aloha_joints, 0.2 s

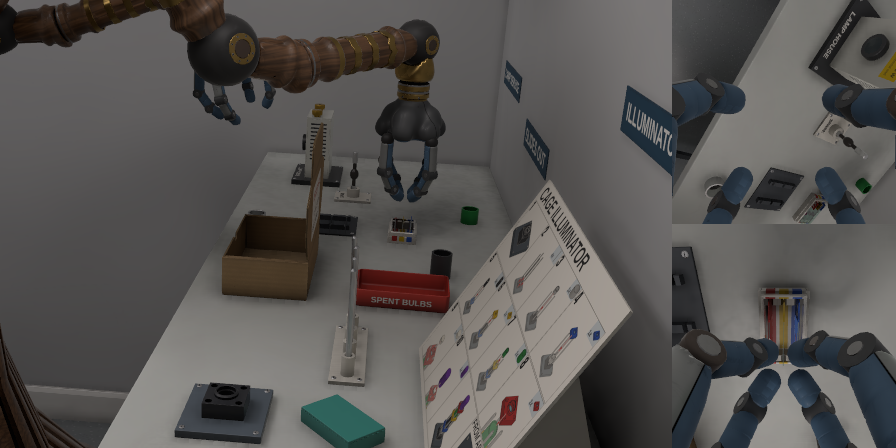R joints 5 28 -21 68 10 -95 91, 736 -150 92, 1 0 -100, 23 -97 0, 19, tips 0 -20 178, 18 0 178, 0 19 178, -18 0 178. L joints -73 -24 56 127 11 -90 -104, 543 230 190, 40 -1 -92, 59 77 25, 89, tips 0 55 179, 55 0 179, 0 -55 179, -55 0 179. Torso joints 628. Base. Camera -119 -1523 565, 43 84 -32, 90 -44 5
[-1.271, -0.414, 0.971, 2.209, 0.183, -1.568, -1.821, 0.46, 0.000, 0.055, 0.179, 0.055, 0.000, 0.179, 0.000, -0.055, 0.179, -0.055, 0.000, 0.179, 0.089, 0.497, -0.368, 1.194, 0.171, -1.652, 1.597, 0.10, 0.000, -0.020, 0.178, 0.018, 0.000, 0.178, 0.000, 0.019, 0.178, -0.018, 0.000, 0.178, 0.628, 0.000, 0.000, 0.000]

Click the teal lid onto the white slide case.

[-1.271, -0.414, 0.970, 2.207, 0.183, -1.566, -1.821, 0.46, 0.000, 0.055, 0.179, 0.055, 0.000, 0.179, 0.000, -0.055, 0.179, -0.055, 0.000, 0.179, 0.107, 0.503, -0.398, 1.199, 0.186, -1.662, 1.607, 0.10, 0.000, -0.020, 0.179, 0.020, 0.000, 0.179, 0.000, 0.020, 0.179, -0.020, 0.000, 0.179, 0.628, 0.000, 0.000, 0.000]
